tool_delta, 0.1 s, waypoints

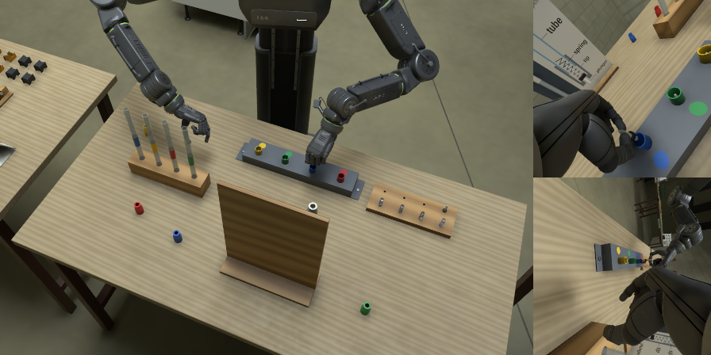R -209 1175 965, 7 84 -54, 99 0 13, 26, tips 13 13 104, 12 66 105, 6 37 62, -8 34 56, -18 33 50. L 140 1197 902, 0 100 -1, 61 1 79, 0, tips 14 -28 90, 16 -44 91, 6 -37 59, -8 -35 52, -18 -33 48. Base. Camera 1287, 0 82 57, 100 0 0

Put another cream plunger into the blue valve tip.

R500501500500501499499t500500500i500500500m500500500r500500500l500500500 L499500505502501500501t500499500i500501500m500500500r500500500l500500501 B500500500
